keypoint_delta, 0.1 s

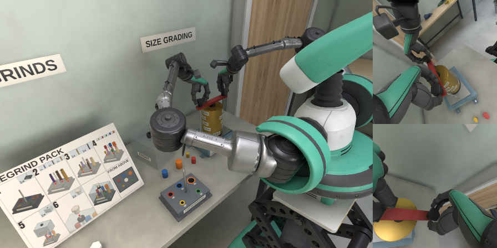R 159 433 912, 0 100 0, -24 0 97, 33, tips 13 21 125, 24 70 125, 6 68 125, -10 40 59, -22 40 53. L 38 427 809, -1 100 0, -79 -1 -61, 34, tips 15 -23 124, 24 -71 125, 6 -73 125, -10 -41 58, -22 -41 53. Base. Camera 712, -3 56 83, 100 5 0

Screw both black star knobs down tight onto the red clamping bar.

R501499501526501502473501499t502496500i500505500m500510500r500501503l501499504 L501500500513501478486500523t500505500i500495500m500496500r500500503l501501504 B500500500
